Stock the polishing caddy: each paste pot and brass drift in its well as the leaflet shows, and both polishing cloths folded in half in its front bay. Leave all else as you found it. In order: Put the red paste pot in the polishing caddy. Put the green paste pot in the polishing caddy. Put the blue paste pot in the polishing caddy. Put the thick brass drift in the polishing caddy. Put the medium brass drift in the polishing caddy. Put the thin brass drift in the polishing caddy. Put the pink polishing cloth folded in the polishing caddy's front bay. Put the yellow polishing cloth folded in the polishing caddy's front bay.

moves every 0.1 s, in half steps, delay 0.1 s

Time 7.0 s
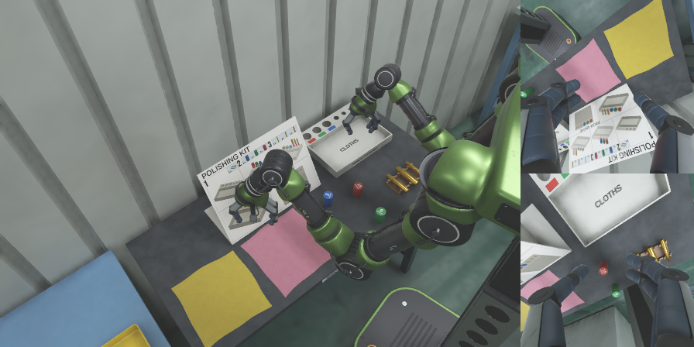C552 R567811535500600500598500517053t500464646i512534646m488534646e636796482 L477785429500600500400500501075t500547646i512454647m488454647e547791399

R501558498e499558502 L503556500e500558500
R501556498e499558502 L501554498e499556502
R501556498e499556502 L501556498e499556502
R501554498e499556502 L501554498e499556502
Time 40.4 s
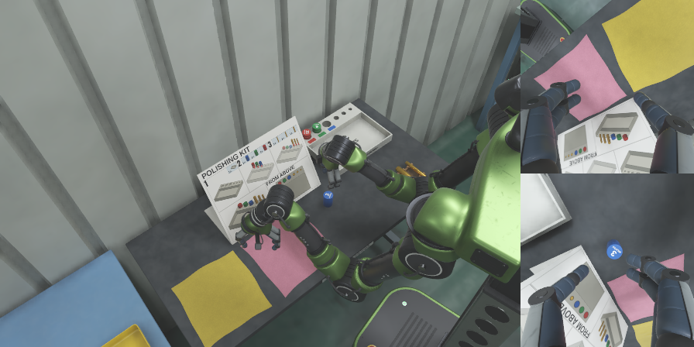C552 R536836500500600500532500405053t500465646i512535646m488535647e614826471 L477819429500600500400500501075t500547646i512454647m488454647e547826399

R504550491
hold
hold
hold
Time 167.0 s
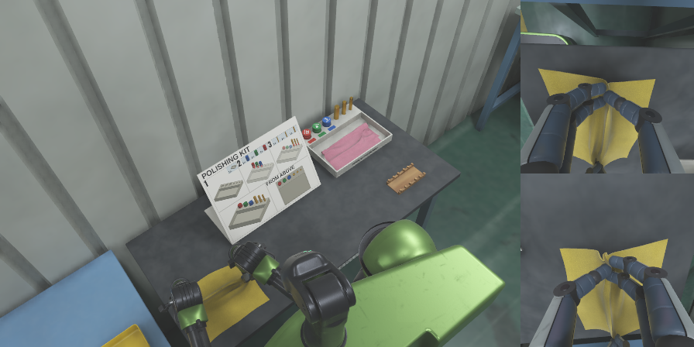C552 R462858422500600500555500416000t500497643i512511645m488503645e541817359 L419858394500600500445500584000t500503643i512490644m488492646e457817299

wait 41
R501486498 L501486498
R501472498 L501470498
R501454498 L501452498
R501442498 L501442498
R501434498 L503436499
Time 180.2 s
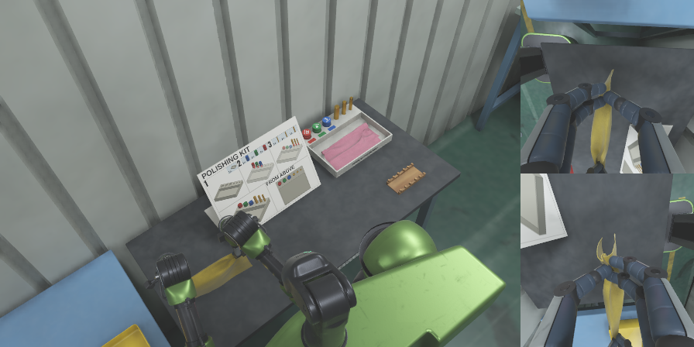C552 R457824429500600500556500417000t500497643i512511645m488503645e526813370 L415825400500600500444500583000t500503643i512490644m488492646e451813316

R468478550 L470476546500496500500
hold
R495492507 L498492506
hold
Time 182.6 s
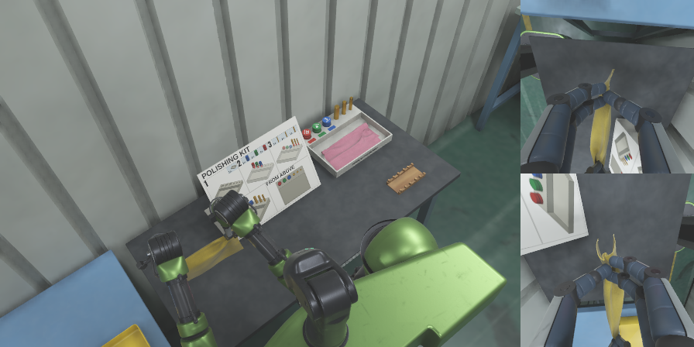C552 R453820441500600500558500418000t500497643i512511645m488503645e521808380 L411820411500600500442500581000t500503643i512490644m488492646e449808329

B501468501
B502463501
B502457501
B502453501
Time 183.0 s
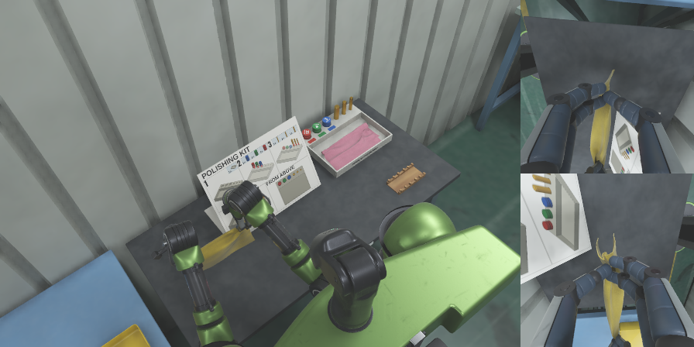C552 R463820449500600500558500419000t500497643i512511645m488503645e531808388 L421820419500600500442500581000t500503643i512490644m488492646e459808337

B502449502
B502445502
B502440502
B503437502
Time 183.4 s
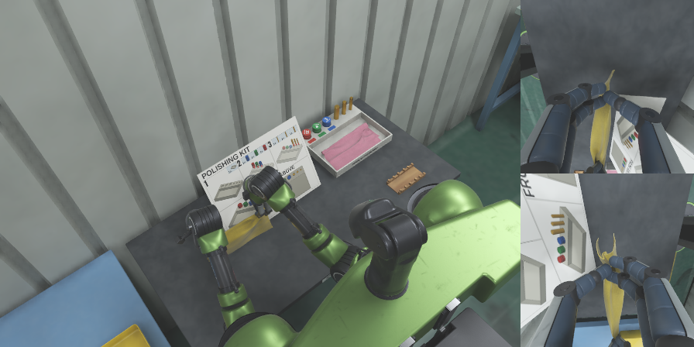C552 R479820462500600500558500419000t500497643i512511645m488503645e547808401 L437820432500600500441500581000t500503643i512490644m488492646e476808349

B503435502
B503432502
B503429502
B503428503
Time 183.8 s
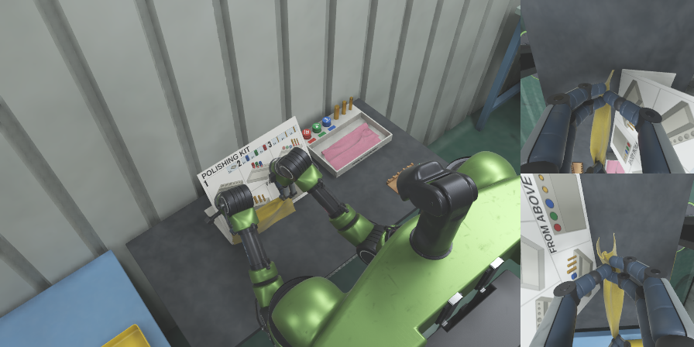C552 R496820476500600500559500419000t500497643i512511645m488503645e568808418 L455820446500600500441500581000t500503643i512490644m488492646e497808365

B503427503
B503425502
B503424502
B503425502
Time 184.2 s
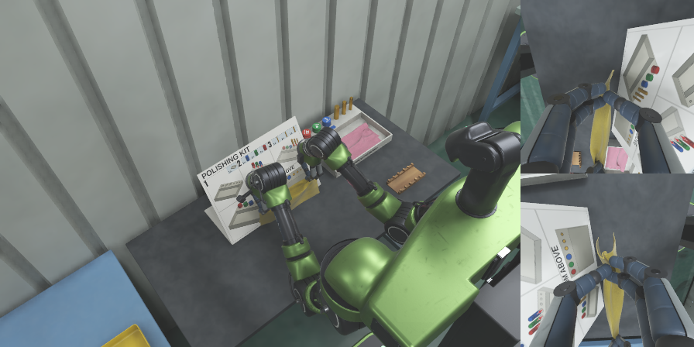C552 R519820495500600500559500420000t500497643i512511645m488503645e591808437 L478820464500600500440500580000t500503643i512490644m488492646e520808384

B503426502
R501498498 B503426502
B503427503
B503429503
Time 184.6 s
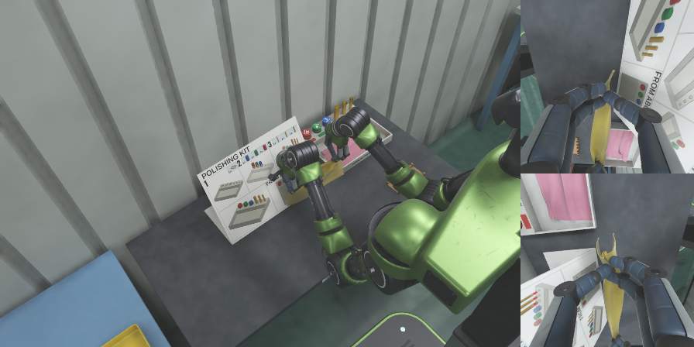C552 R546820516500600500560500420000t500497643i512511645m488503645e615808457 L505820486500600500440500580000t500503643i512490644m488492646e544808403

B503431502
B503433502
B503436502
B503440502
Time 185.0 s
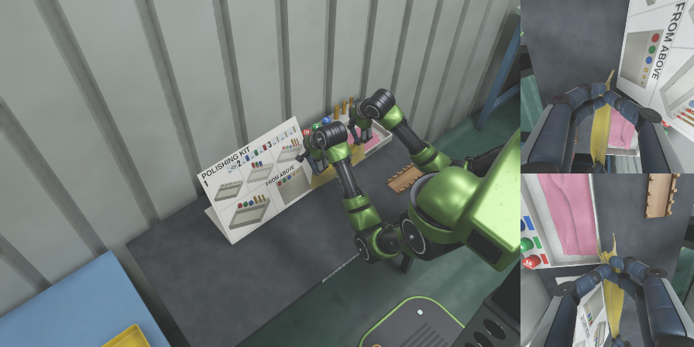C552 R565820532500600500560500420000t500497643i512511645m488503645e637808475 L524820501500600500439500579000t500503643i512490644m488492646e567808421

B503444502
B502448502
B502452501
B502456501
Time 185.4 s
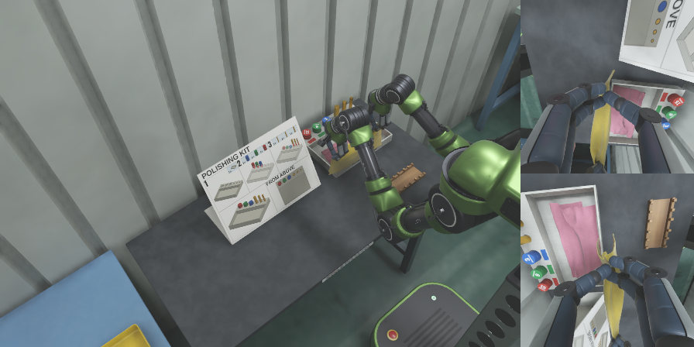C552 R583820548500600500561500421000t500497643i512511645m488503645e655808491 L543820517500600499439500579000t500503643i512490644m488492646e585808436

B502461501
B501466501
B501471501
B501477501
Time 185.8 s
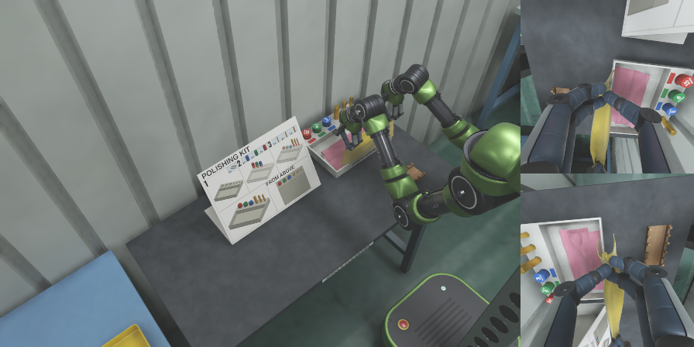C552 R597820560500600500561500421000t500497643i512511645m488503645e667808501 L557820529500600499438500579000t500503643i512490644m488492646e598808447

B501483501
B500488500
hold
hold
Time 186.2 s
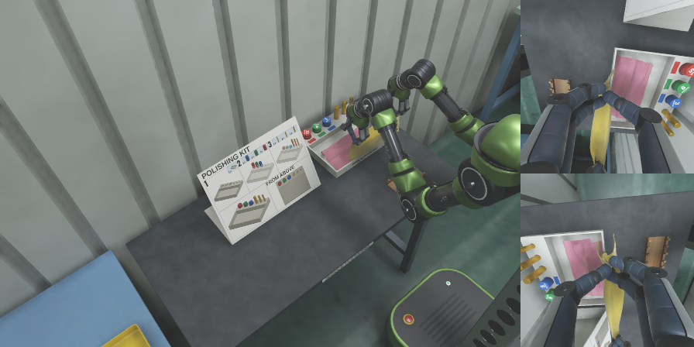C552 R603820565500600500561500421000t500497643i512511645m488503645e673808507 L563820533500600499438500579000t500503643i512490644m488492646e604808452

hold
hold
hold
hold
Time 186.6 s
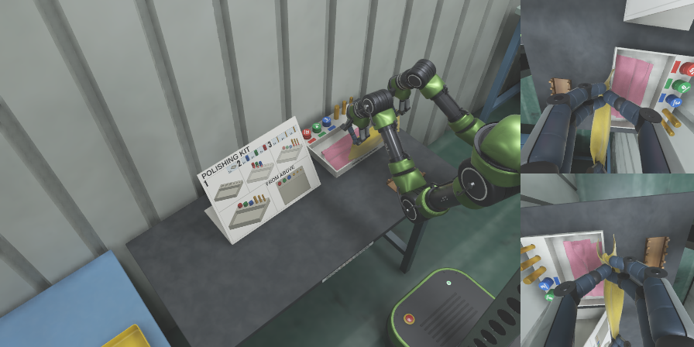C552 R603820565500600500561500421000t500497643i512511645m488503645e674808507 L563820533500600500438500579000t500503643i512490644m488492646e604808452

hold
hold
hold
hold
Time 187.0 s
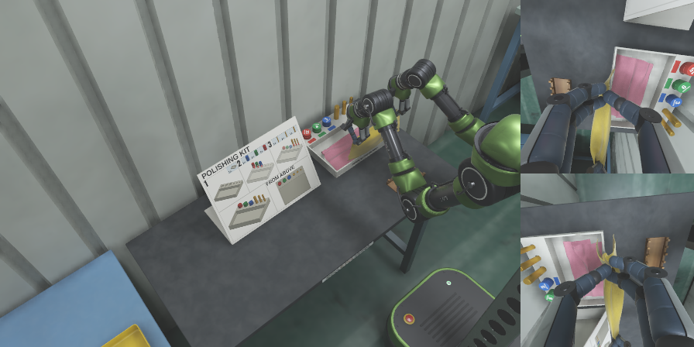C552 R603820565500600500561500421000t500497643i512511645m488503645e674808507 L563820533500600500438500579000t500503643i512490644m488492646e604808452

hold
hold
hold
hold
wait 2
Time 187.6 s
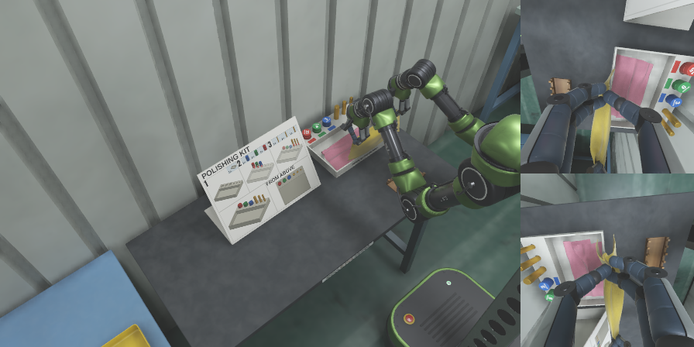C552 R603820565500600500561500421000t500497643i512511645m488503645e674808507 L563820533500600500438500579000t500503643i512490644m488492646e604808452

hold
hold
hold
R502502496 L502502496
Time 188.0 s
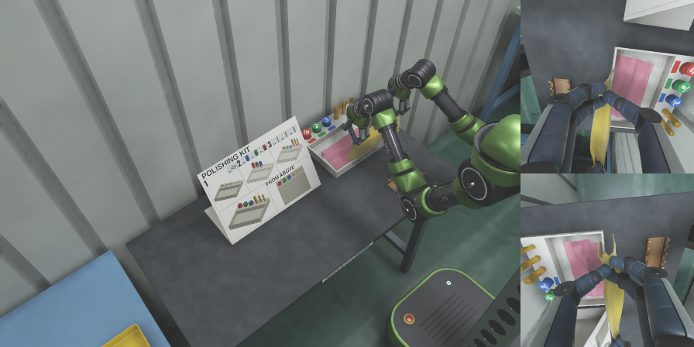C552 R603820565500600500561500421000t500497643i512511645m488503645e674808507 L563820533500600500438500579000t500503643i512490644m488492646e604808452

R501524489 L501524489
R500550480 L498550481500502500500
R497578474500502500500 L492580479
R491594476 L486594482502504501500
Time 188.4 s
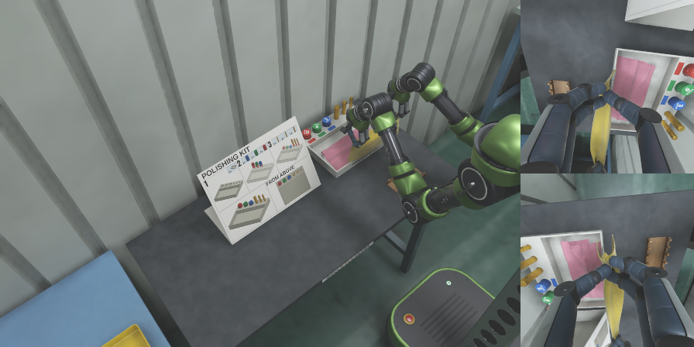C552 R603824564500600500561500421000t500497643i512511645m488503645e675809505 L563824532500600499439501579000t500503643i512490644m488492646e604809450

R477586502 L472586507
R462570533 L457570535
R450554558 L448554559
R445548569 L445546569500500500500
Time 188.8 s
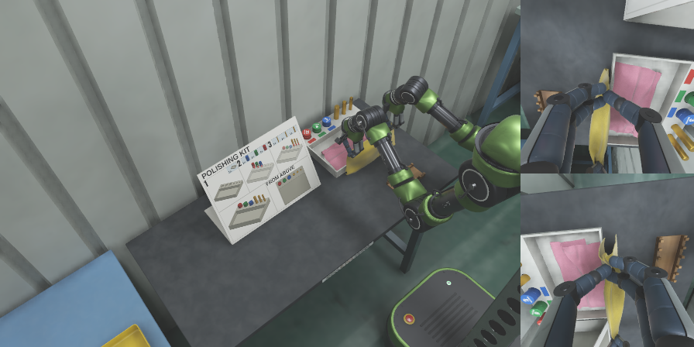C552 R600836563500600500561500420000t500497643i512511645m488503645e677810503 L559836532500600500440500580000t500503643i512490644m488492646e605811446

R448546568 L448544568
R452546564 L452546564
R458552557 L456552557
R460558552 L460558552
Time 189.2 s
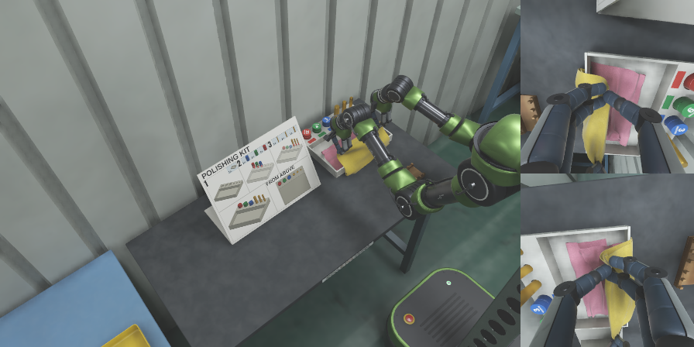C552 R591845575500600499561499420000t500497643i512511645m488503645e670806509 L550845544500600499440501580000t500503643i512490644m488492646e600807454

R464562549 L464562549
R467562546 L467562546
R469556543 L469554543
R471546539 L471546539
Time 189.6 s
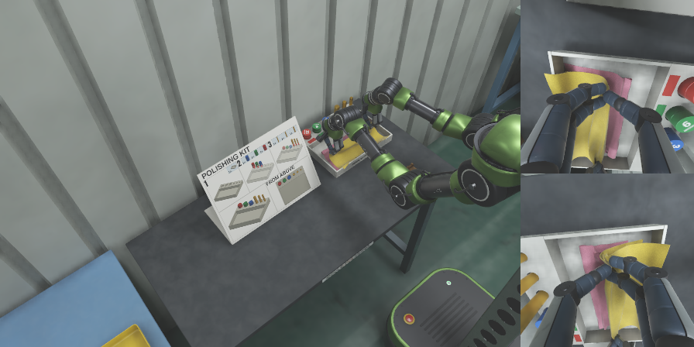C552 R585854583500600500561499420000t500497643i512511645m488503645e664801515 L544854552500600499440501580000t500503643i512490644m488492646e596801461

R472532536 L472532536
R476520533 L474522532
R484510524 L483510523
R491504514
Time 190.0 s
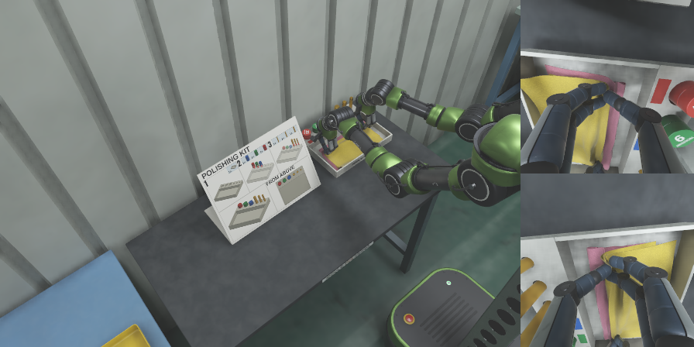C552 R580860589500600500561500420000t500497643i512511645m488503645e659795520 L539860558500600499440501580000t500503643i512490644m488492646e592796468

hold
hold
L501498498
hold
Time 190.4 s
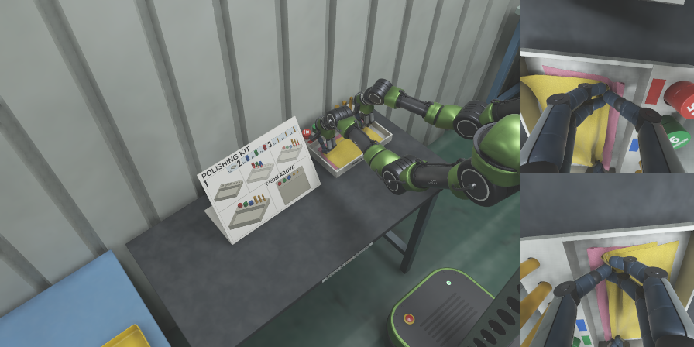C552 R579860590500600500561500420000t500497643i512511645m488503645e657792522 L539860559500600500440500580000t500503643i512490644m488492646e590794470

hold
Lt500491496
Rt500504498i500496499m500497498 Lt500497498i500501500m500507497
Rt500492501i500502500m500507500 Lt500508501i500495501m500497499
Rt500484502i500506501m500514501 Lt500515502i500492502m500491500
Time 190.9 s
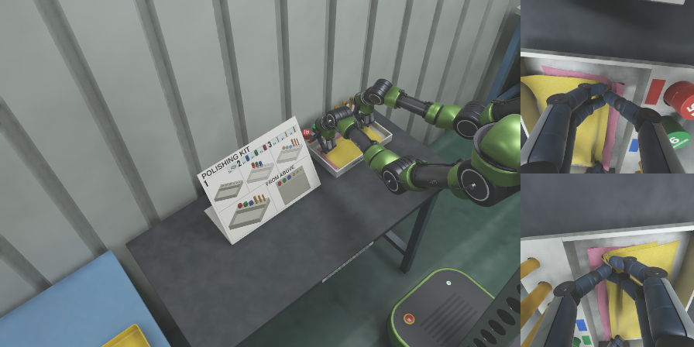C552 R579860590500600500561500420000t500497643i512511645m488504645e657792522 L538860560500600500440500580000t500504643i512490644m488492646e590794470

Rt500484503i500508502 Lt500516503i500493502m500489501
Ri500505501m500509501 Lt500509502m500492501
Rt500496501 Li500498501
Rt500499500
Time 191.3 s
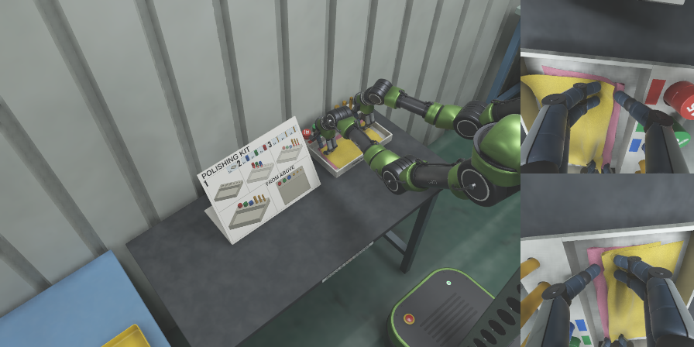C552 R579860590500600500561500420019t500481646i512518646m488517646e657792522 L538860559500600500440500580019t500519645i512483646m488482646e590794470

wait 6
R504478495t500492500i500509500m500509500 L505476494t500509500i500491500m500492500
R505458494t500485500i500515500m500515500 L507452490t500515500i500485500m500485500
R509436491 L510430489498500504500
R511424485 L511416485495498506500
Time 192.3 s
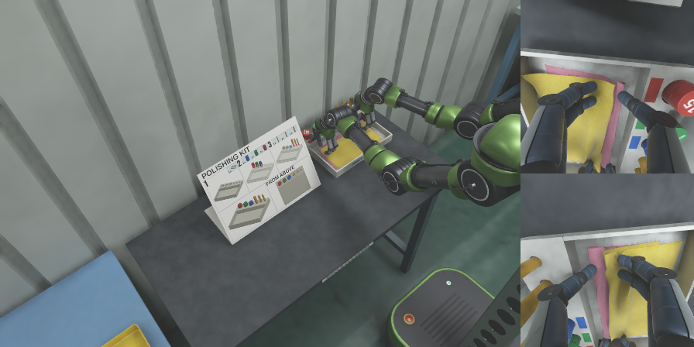C552 R579858590500600500561500420034t500473646i512525646m488525646e658793522 L539858559500600500440500580034t500527646i512475647m488475647e591794469

R516412481 L515404478483494516500
R521404474 L521394470472488522500
R527396466m500501500 L534388461465486514500
R533392458 L544384454467486500500
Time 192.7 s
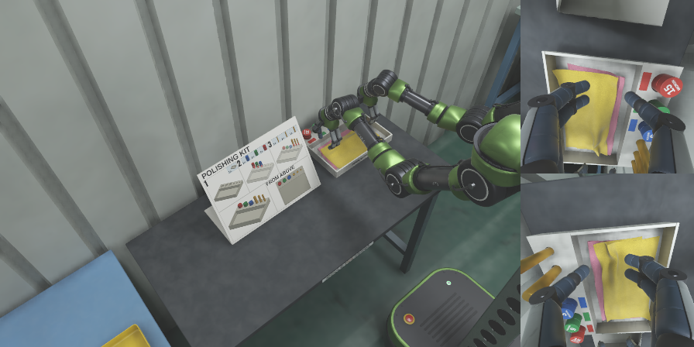C552 R581846588499600500561501420049t500466646i512533646m488532646e660796519 L540845556494600494438501578049t500534646i512467647m488467647e594796468

R538394452 L547386451488494488500
R539400450 L544394450512504484500
R536412453 L532418455529512485500
R528426460 L521442466534514489500
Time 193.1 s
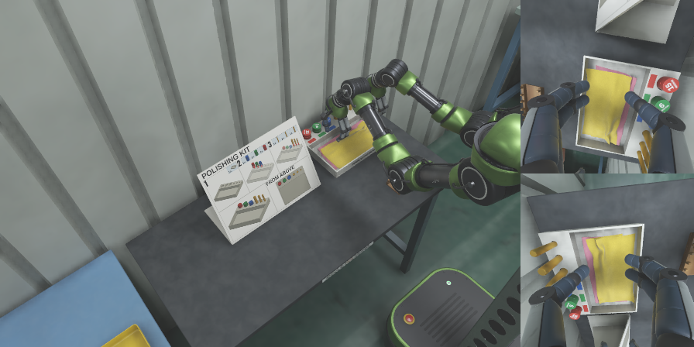C552 R586830582499600500561501420050t500466646i512533646m488533646e663800516 L547827549496599484435509575050t500534646i512467647m488467647e595796469

R519450474 L510466478525510494500
L507484490
L504494497505502498500
hold
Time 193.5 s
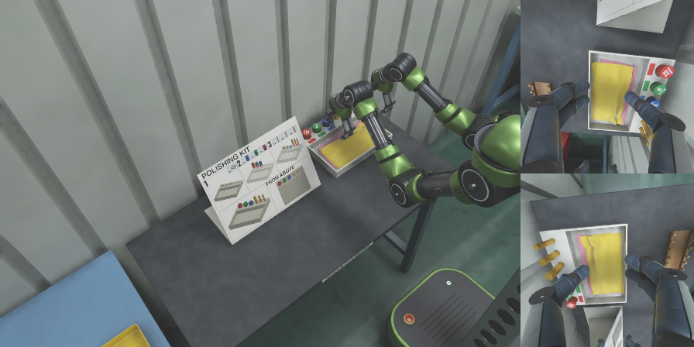C552 R590821576499600500561501420050t500466646i512533646m488533646e664801515 L549820545499600499439500580050t500534646i512467647m488467647e596801462

hold
hold
hold
hold
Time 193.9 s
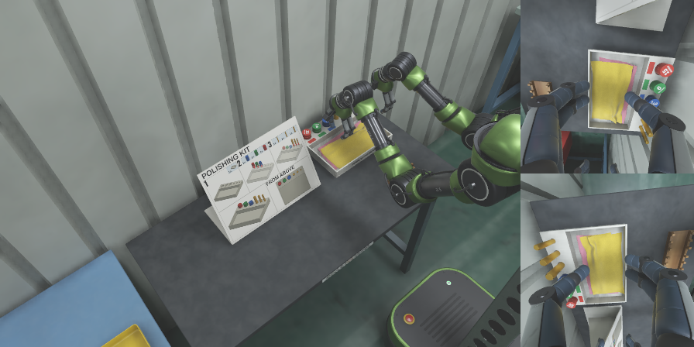C552 R590820577500600500561500420050t500466646i512533646m488533646e664800515 L549820546500600500440500580050t500534646i512467647m488467647e596801462

hold
R502498496
hold
hold
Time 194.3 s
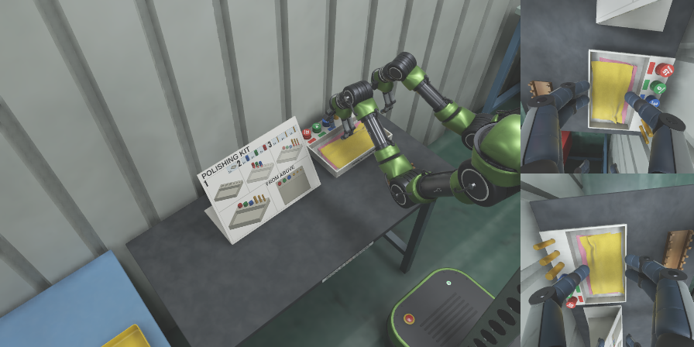C552 R590820577500600500561500420050t500466646i512533646m488533646e664800515 L549820546500600500440500580050t500534646i512467647m488467647e596801462

hold
hold
hold
hold
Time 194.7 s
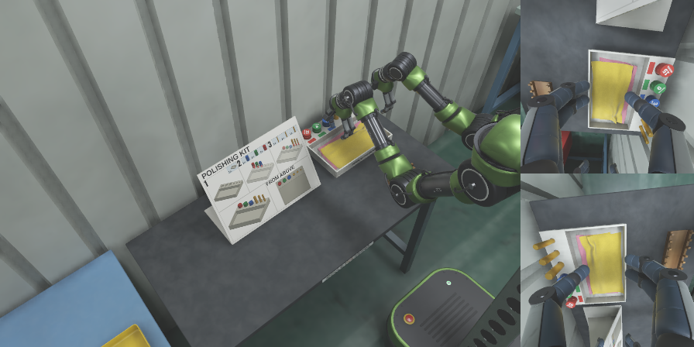C552 R590820576500600500561500420050t500466646i512533646m488533646e664801515 L549820546500600500440500580050t500534646i512467647m488467647e596801462

done
